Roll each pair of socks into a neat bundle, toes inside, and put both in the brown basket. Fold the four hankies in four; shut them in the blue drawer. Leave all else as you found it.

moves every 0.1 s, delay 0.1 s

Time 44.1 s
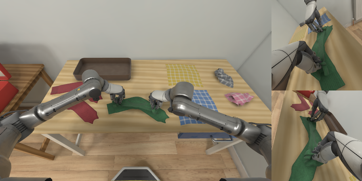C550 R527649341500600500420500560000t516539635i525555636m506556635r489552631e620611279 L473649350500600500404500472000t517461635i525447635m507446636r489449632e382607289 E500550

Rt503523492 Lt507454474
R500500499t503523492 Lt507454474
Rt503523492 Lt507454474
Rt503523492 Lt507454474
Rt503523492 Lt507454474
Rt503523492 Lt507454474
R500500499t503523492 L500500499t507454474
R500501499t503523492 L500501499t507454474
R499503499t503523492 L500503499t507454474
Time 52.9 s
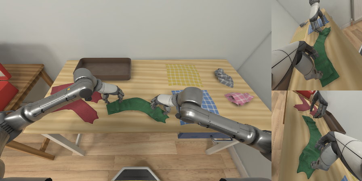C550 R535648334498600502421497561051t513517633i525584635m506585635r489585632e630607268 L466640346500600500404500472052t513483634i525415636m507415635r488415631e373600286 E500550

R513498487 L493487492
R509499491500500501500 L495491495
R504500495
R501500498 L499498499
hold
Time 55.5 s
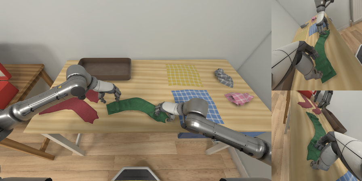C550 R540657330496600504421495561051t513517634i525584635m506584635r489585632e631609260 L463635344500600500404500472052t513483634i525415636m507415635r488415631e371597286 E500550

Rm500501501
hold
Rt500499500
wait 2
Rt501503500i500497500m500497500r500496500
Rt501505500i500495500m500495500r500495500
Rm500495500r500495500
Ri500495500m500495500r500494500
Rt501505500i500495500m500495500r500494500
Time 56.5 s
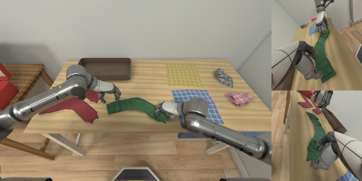C550 R540657330496600503421495561045t513519634i525580635m506580635r489580632e631609260 L463635344500600500404500472052t513483634i525415636m507415635r488415631e371597286 E500550

Rm500495500r500494500
R500502499t501505500i500495500m500495500r500494500
Rt501505500i500495500m500495500r500494500
Rt501505500i500495500m500495500r500494500
R501502498t501506500i500495500m500495500r500494500
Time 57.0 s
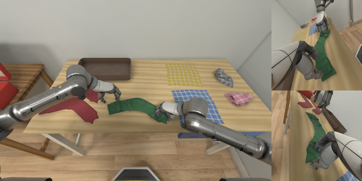C550 R540657330496600504421495561035t514522634i525574635m506573635r489571632e631609260 L463635344500600500404500472052t513483634i525415636m507415635r488415631e371597285 E500550

Rt501506500i500495500m500495500r500494500
Rt501506500i500495500m500495500r500494500
Rt501506500i500495500m500495500r500494499
Rt501506500i500495500m500495500r500494499
Rt501506500i500495500m500495500r500494500
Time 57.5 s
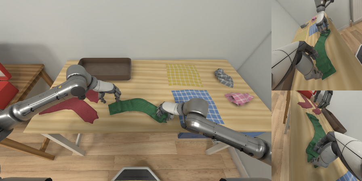C550 R540657330496600504421494561020t515530634i525567636m506566635r489561631e631609259 L463635344500600500404500472052t513483634i525415636m507415635r488415631e371597285 E500550

Rt501506500i500494500m500495500
Rt501506500i500494500m500495500r500495500
Rt501506500i500494500m500495500r500494500
Rt501506500i500494500m500495500
Rt501506500i500493500m500495500
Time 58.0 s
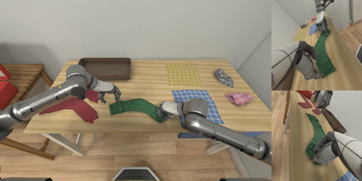C550 R540657330496600504421494561004t517539635i525559636m506560635r489553632e631609259 L463635344500600500404500472052t513483634i525415636m507415635r488415631e371597285 E500550

Rt501506500i500493499m500495500
Rt501507499m500494499
R501502499t501505498m500498499
Rt502513496i498493497m500497498
Rt502519493i497490496m500495497
Rt503523492i496488495m499493497
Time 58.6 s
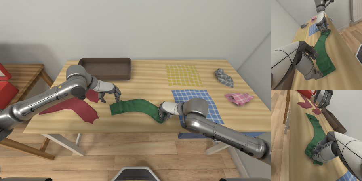C550 R540657330496600504421495561000t517540635i526554636m507557635r489551632e631609260 L463635344500600500404500472052t513483634i525415636m507415635r488415631e371597285 E500550

Rt503523492
Rt503522492
Rt503522492
R501503499t503522492
Rt503522492
R501502499t503522492
Rt503522492
Rt503522492
Rt503522492
Rt503522492
Rt503522492
Rt503522492
Rt503522492
Rt503522492
Rt503522492
Rt503522492
Rt503522492
Rt503522492
Rt503522492
R500499499499500499500t503522492
R500498500498500498500t503522492
R499495500497500496500t503522492
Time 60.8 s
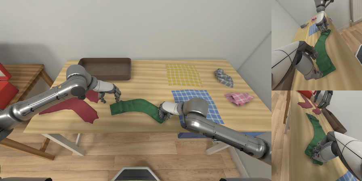C550 R539657330497600503421496561000t517541635i525555636m506556635r489551632e631609261 L463635344500600500404500472052t513483634i525415636m507415635r488415631e371597286 E500550

R498491501495501493500t503522492
R496488502494500492500t503522492
R495487503493500491500t503522492
R494489503492500490500t503522492
R494491504492500490500t503522492
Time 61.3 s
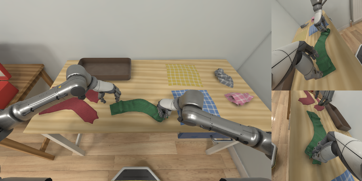C550 R538652331511599492422513561000t517541635i525555636m506556635r489551632e627606276 L463635344500600500404499472052t513483634i525415636m507415635r488415631e371597285 E500550

R493493505492500490500t503522492
R492495506493500490500t503522492
R490496506493500490500t503522492
R490496506492500490500t503522492
R490497507492500490500t503522492
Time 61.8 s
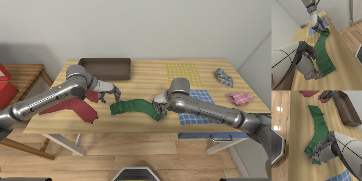C550 R535649333529593478426537557000t517541635i525555636m506555635r489551632e616603293 L463635344500600500404499472052t513483634i525415636m507415635r488415631e371597285 E500550

R490499507493500491500t503522492
R490501507493500491500t503522492
R490504506493500490500t503522492
R490506506493500490500t503522492
R491508506494500492500t503522492
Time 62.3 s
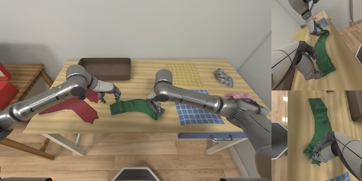C550 R530650337545582465435557550000t517541635i525555636m506555635r489551632e602601307 L463635343500600500404500472052t513483634i525415636m507415635r488415631e371597285 E500550

R493507505495500494500t503522492
R495505503496500495500t503522492
R497503501498500497500t503522492
Rt503522492
R501500499t503522492
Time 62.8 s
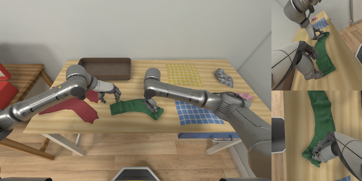C550 R527653338553574459442567545000t517541635i525555636m506555635r489551632e595601311 L463635343500600500404500472052t513483634i525415636m507415635r488415631e371597285 E500550

Rt503522492
Rt503522492
Rt503522492
Rt503522492
R500500500t503522492
R500501500t503522492
R499503501t503522492
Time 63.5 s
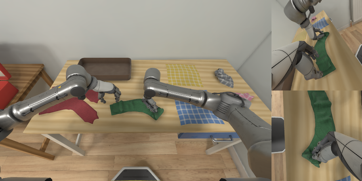C550 R527653339553574459441567545000t517541635i525555636m506555635r489551632e595601311 L463635343500600500404500472052t513483634i525415636m507415635r488415631e371597285 E500550

R498504501t503522492
R499503500500499500500t503522492
R499501499t503522492
R500500499t503522492
Rt503522492
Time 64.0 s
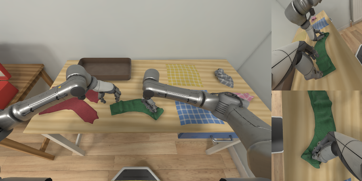C550 R526655339553574459441567545000t517541635i525555636m506555635r489551632e594601311 L463635343500600500404500472052t513483634i525415636m507415635r488415631e371597285 E500550

Rt503522492
Rt503522492
Rt502522492i497488495m500495498
Rt501514495i498494498m500500499r500505500
Rt500501498i500508501m501508500r500512500
Rt499492499i500514500m501514500r500516501
Rt498488500i500514500m500513500r500510500
Ri500514499m500511500r500508500
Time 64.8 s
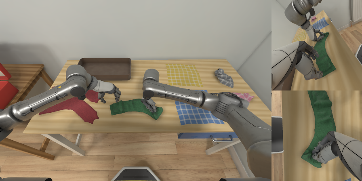C550 R527655339553574459441567545008t517538634i525562637m507563634r489564632e594601311 L463635343500600500404500472052t513483634i525415636m507415635r488415631e371597285 E500550

Rt499496500i500505499m500510502
Ri500502499m500510502
Rm500510503
Ri500502500
Rm500510503
R501501499m500510503
R502500498m500511503
R502498498m501511503
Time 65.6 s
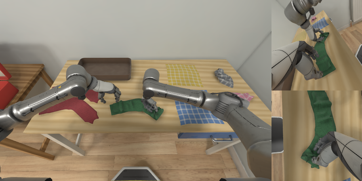C550 R527654340553575460441567545021t515532634i525570635m506568634r489570632e594601311 L463635344500600500404500472052t513483634i525415636m507415635r488415631e371597285 E500550

R502497498500501500500m501510503
R501496498i500499500
R500496499500500500500t500505499m500501500r500498500
R499495500501500501500t501511497i500495499m500495498r500497500
R498495500t501516495i499493498m499492497
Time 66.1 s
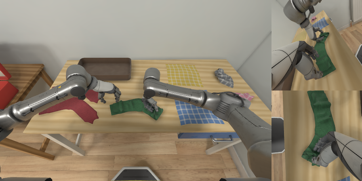C550 R527652339553575460441566546022t516534634i525570635m507575636r489569632e595600311 L463635343500600500404500472052t513483634i525415636m507415635r488415631e371597285 E500550

R498496501t501513496i499493498m499493498
R497496502t500506498i499497499r500499500
R497497502500500501500t497486504i501506502m500501501r500503500
R497497502
R497498502
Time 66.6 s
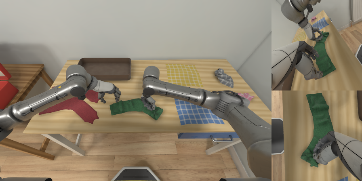C550 R525651340551576460440565546011t517540632i524567634m506568634r489568632e594600312 L463635343500600500404500472052t513483634i525415636m507415635r488415631e371597285 E500550

R497498502501500500500t499495501
R497498502
R497498502501500501500
R497498501
R498498500
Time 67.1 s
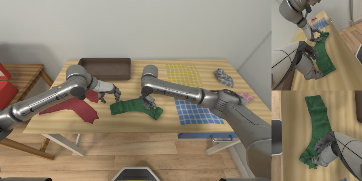C550 R523650342551577461439564547022t515532634i525570635m506569635r489570632e592600313 L463635343500600500404500472052t513483634i525415636m507415635r488415631e371597285 E500550

hold
hold
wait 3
R502500499
hold
hold
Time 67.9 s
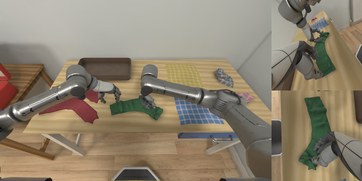C550 R523650342551577461439564547022t515532634i525570635m506569635r489570632e592599313 L463635343500600500404500472052t513483634i525415636m507415635r488415631e371597285 E500550

hold
R501495499502500503500t499497500i500503500m500504500r500504500
R501491499504500506500t499493500i500507500m500507500r500507500
R502487497507499508500t498490500i500510500m500510500r500510500
R504484496508499511500t499491500i500509500m500509501r500508500
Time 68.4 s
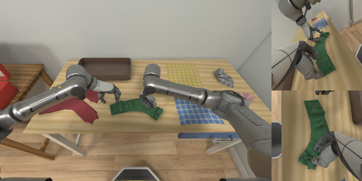C550 R523647342545583466435556550034t514526634i525576635m506576635r489577632e597600310 L463635343500600499404500472052t513483634i525415636m507415635r488415631e371597285 E500550

R504485497509500512500i500505500
R504489497509500512500m500502500
R504493496509500512500
R505496495509500512500
R506498494509500512500
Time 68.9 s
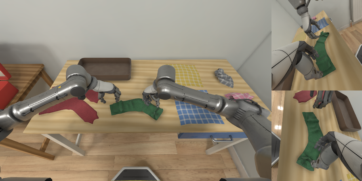C550 R524642341525595482424530558045t514520634i525581635m506581635r489581632e609603300 L463635343500600499404500472052t513483634i525415636m507415635r488415631e371597285 E500550

R507499494509500512500
R508500493509500512500
R509500493509500513500
R510500492509500512500
R511500491509500512500
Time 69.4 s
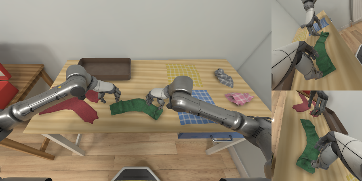C550 R527642339502600499420502560045t514520634i525581635m506581635r489581632e621608282 L463635343500600499404500472052t513483634i525415636m507415635r488415631e371597285 E500550

R512500490509500512500
R513501489509500512500
R513501489509500512500
R513501489509500512500
R511501491508500510500
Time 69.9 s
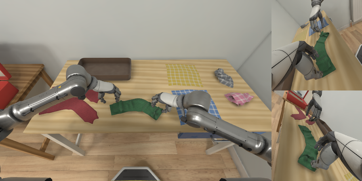C550 R533642335479596516423474558045t514520634i525581635m506581635r489581632e631610258 L463635344500600500404500472052t513483634i525415636m507415635r488415631e370597285 E500550

R508501493505501507500
R504501496503501503500
R501500499501500501500
hold
hold
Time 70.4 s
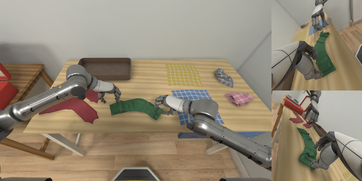C550 R535642333473594521425466557045t514520634i525581635m506581635r489581632e633610251 L463635344500600499404500472052t513483634i525415636m507415635r488415631e371597285 E500550

hold
hold
hold
R499499499
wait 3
R500502498501500502500t500498500i500503500m500503500r500503500
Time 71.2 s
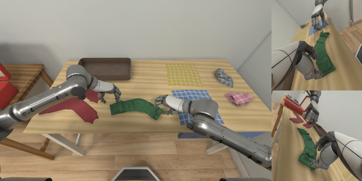C550 R535642333473594521425466557045t514520634i525581635m506581635r489581632e633610251 L463635344500600499404500472052t513483634i525415636m507415635r488415631e371597285 E500550

R499506498503500504500
R499509499505500506500i500502500
R498511499506500507500
R498512499506500507500
R498513499505500506500
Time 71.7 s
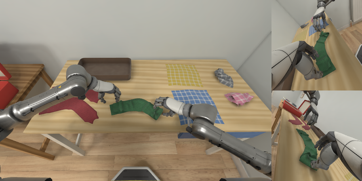C550 R533646333464589528429455554049t513518634i525584635m506584635r489584632e631614244 L463635344500600500404500472052t513483634i525415636m507415635r488415631e370597285 E500550

R499513499
R499512500
R499509500
R499506500
R499503499
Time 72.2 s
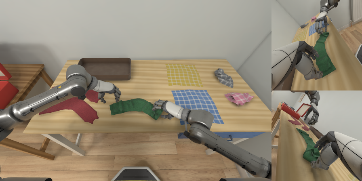C550 R533653334461587530431450552049t513518634i525584635m506584635r489584632e629616242 L463635344500600499404500472052t513483634i525415636m507415635r488415631e371597285 E500550

hold
hold
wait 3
R500500500t501504500i500497500m500497500r500496500
R499500500t501508500i500493500m500493500r500492500
R499501500t502511500i500490500m500490500r500490500
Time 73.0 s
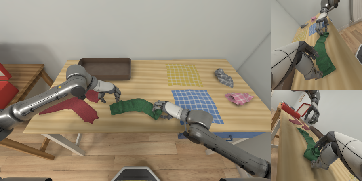C550 R532654334461587530431450552043t514522634i525581635m506581635r489580632e629617242 L463635344500600500404500472052t513483634i525415636m507415635r488415631e371597285 E500550

Rt502511500i500489500m500489500r500489499
R499501500t502510500i500489500m500489500r500489499
Rt501508500m500490500r500494500
R499501500t500503499i500497499m500499499r500495500
Rt500499500i500499500m500499500r500499500
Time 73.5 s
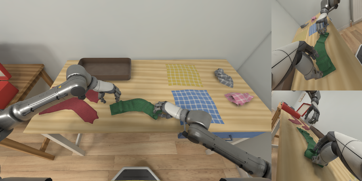C550 R532654334461587530431450552015t516536634i525567635m506566635r489567631e628617242 L463635344500600500404500472052t513483634i525415636m507415635r488415631e371597285 E500550

R499501500t500501500i500497500m500498500r500497500
Rt500502500i500499500m500499500r500496500
R499500500t501510497i499495498m500497499r500496500
R499501500t500501500i500499500m500498500r499500500
Rt500502500i500498500m500499500r500499500
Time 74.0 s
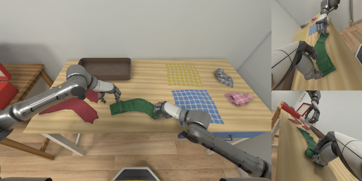C550 R532655335461587530431450552008t517540633i525563634m506564635r489563631e628618243 L463635344500600500404500472052t513483634i525415636m507415635r488415631e371597285 E500550

R499500499t500506498i499496499m500499499r500498500
R499500499t500499501i500500501m500500501r500501500
Rt500502500i500499500m500499500r500499500
Rt499496502i501501501m500501501r500503500
Rm501500500
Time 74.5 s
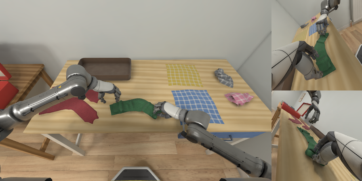C550 R531656335461587530431450552010t516538635i525563636m507564635r489564631e627618243 L463635344500600500404500472052t513483634i525415636m507415635r488415631e371597285 E500550

Ri500501500r500502500
Rm500499500
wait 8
R499498500498500498500
R498497501495500495500
R496495502493501491500
R495495503491501488500
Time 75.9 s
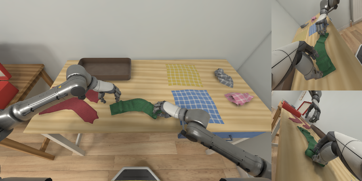C550 R531655335465590526429457555010t516537635i525564635m506563635r489564631e626618247 L463635344500600500404500472052t513483634i525415636m507415635r488415631e370597285 E500550

R494495504490500487500
R494495504490500487500
R495494503490500486500
R495495503490500486500
R494495503490500487500
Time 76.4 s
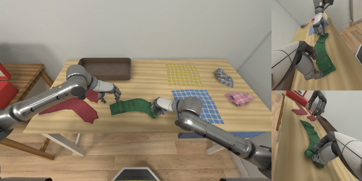C550 R529653337489599509422486561010t516537635i525564635m506563635r489564631e623616266 L463635344500600500404499472052t513483634i525415636m507415635r488415631e371597285 E500550

R494496503489500487500
R494497504489500487500
R494498504490500487500
R495499503490500487500
R495499503490499487500
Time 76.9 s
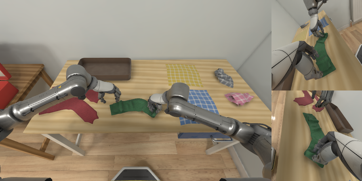C550 R527652338514598489423518561010t516537635i525564635m506563635r489564631e614611287 L463635344500600500404499472052t513483634i525415636m507415635r488415631e371597285 E500550

R494499503490499487500
R494499503490500487500
R495500504490500487500
R495500503490500487500
R495500503490500487500
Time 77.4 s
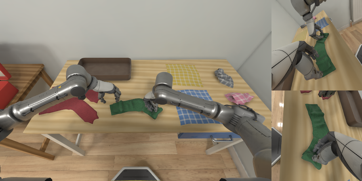C550 R525652339538588470430548553010t516537635i525564635m506563635r489564631e601606303 L463635343500600500404500472052t513483634i525415636m507415635r488415631e371597285 E500550

R495502503490500487500
R495502503491500487500e472486525
R495503502491500487500e475480525
R497502502493500490500e479482521
R498501501495500493500
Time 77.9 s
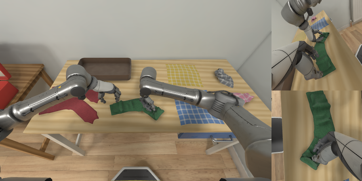C550 R524653341557569456446572542010t516537635i525564635m506563635r489564631e587598316 L463635343500600500404500472052t513483634i525415636m507415635r488415631e371597285 E500550

R500500500497500497500e491493508
hold
hold
hold
hold
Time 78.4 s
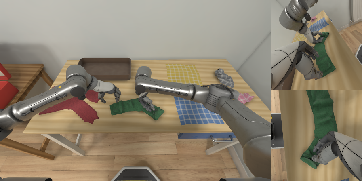C550 R523653341560564453449576539010t516537635i525564635m506563635r489564631e586596318 L463635343500600500404500472052t513483634i525415636m507415635r488415631e371597285 E500550

hold
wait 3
R500494500502500502500t500497499i500503500m500503500r500503500
R499488501504500504500t499494499i500506500m500507500r500506500e509489503
R499483501507500508500t499491499i500509500m500510500r500509500e517483503
R500481501509500511500t498490500i500511500m500511500r500510500e523487498
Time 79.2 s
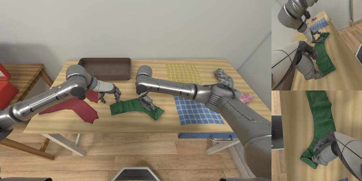C550 R523650341558569456446572543018t516533634i525568635m506568635r488569631e590592318 L463635343500600499404500472052t513483634i525415636m507415635r488415631e371597285 E500550

R502485499510500513500t498489500i500511500m500511500r500511500
R505490496510500514500i500508500m500508500r500508500
R508492494510500514500t499495500
R510494492510500513500i500502500
R511496492509500513500
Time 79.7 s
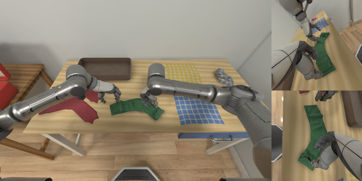C550 R523644341538588472430547554044t514521634i525581635m506581635r488581631e606593309 L463635343500600499404500472052t513483634i525415636m507415635r488415631e371597285 E500550

R511496492509500513500
R510497492510500514500
R510498492510500514500
R509499493510500513500
R508500493510500513500
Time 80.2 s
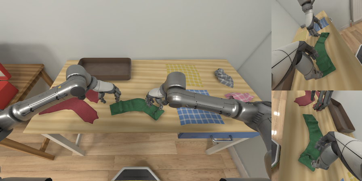C550 R528643338514599490422517560045t514520634i525581635m506581635r488581631e622598291 L463635343500600499404500472052t513483634i525415636m507415635r488415631e371597285 E500550

R507501494510500513500
R508501494510500513500
R507501494510500514500
R507501494511501514500
R507502494511501513500
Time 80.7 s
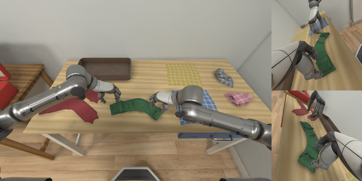C550 R530643336488599509421485560045t514520634i525581635m506581635r488581631e632604269 L463635344500600499404500472052t513483634i525415636m507415635r488415631e370597285 E500550

R506503494510500513500
R506504495510500514500
R506504496510500513500
R505504496509500511500
R503504497506500508500
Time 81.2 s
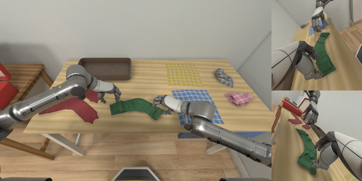C550 R533644335465590527429456554045t514520634i525581635m506581635r488581631e634608249 L463635344500600500404500472052t513483634i525415636m507415635r488415631e370597285 E500550

R501502498503501504500
hold
R500500500500500500500
hold
hold
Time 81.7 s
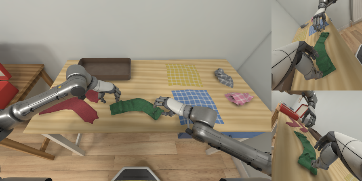C550 R533645335460587531431450553045t514520634i525581635m506581635r488581631e634609246 L463635344500600499404500472052t513483634i525415636m507415635r488415631e371597285 E500550

hold
hold
R499499498
R498499499
R499499499
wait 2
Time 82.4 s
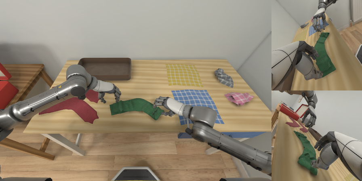C550 R533645334460587531431450553045t514520634i525581635m506581635r488581631e634610246 L463635344500600500404500472052t513483634i525415636m507415635r488415631e371597285 E500550

hold
R500502498499500499500
R501505497498501498500
R501509496498502497500
R501511495497502496500
R501513497497502496500
